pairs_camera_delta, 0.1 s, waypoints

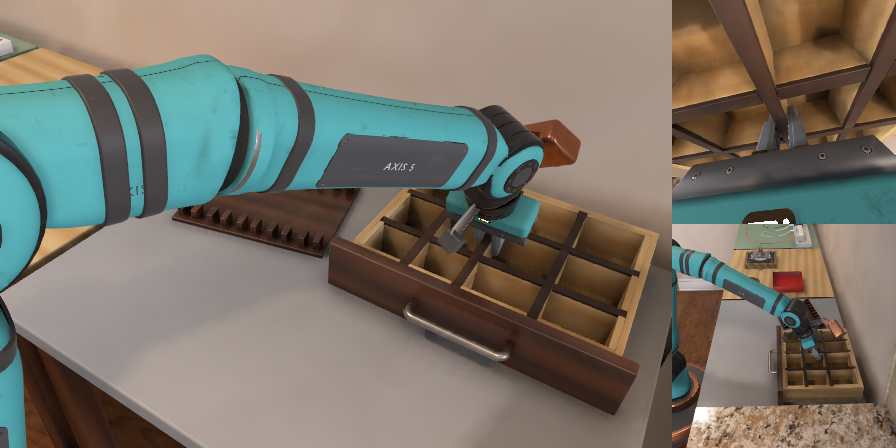R 224 29 859, 19 50 85, -85 -35 40, 12. Camera 588, 4 -79 -62

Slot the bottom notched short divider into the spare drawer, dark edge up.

position x=+0 y=+0 z=+0 rotation rx=+0.1 ry=+0.0 rz=-0.1 grip=+24
